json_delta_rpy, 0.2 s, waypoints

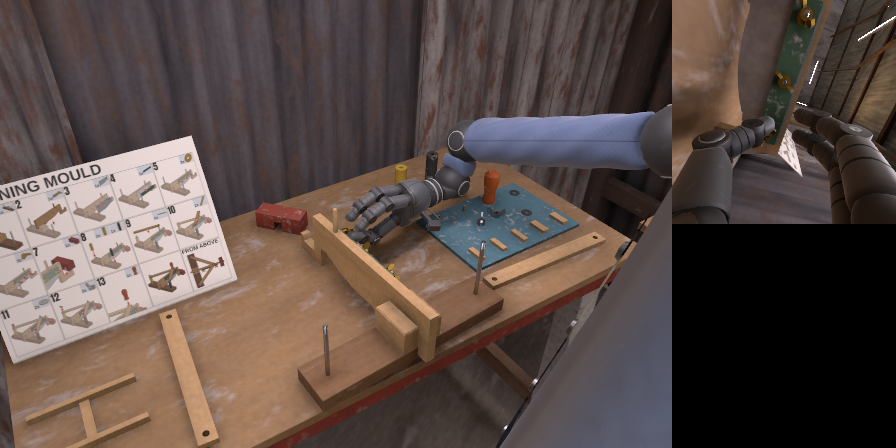R 781 -295 924, -3 100 -1, -25 0 97, 24, tips 0 -24 177, 15 22 178, -15 22 178. Base. Camera 58 247 1593, 67 -45 -59, -58 -82 -3

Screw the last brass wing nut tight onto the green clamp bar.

{"arm": {"position": {"x": 1.0, "y": 0.5, "z": 20.4}, "rotation": {"roll": -0.4, "pitch": 1.5, "yaw": -1.0}, "grip": 0.15, "thumb": {"thumb_x": 0.0, "thumb_y": -0.1, "thumb_z": 0.0}, "index": {"index_x": 0.0, "index_y": 0.1, "index_z": 0.0}, "middle": {"middle_x": 0.0, "middle_y": -0.3, "middle_z": 0.1}}}
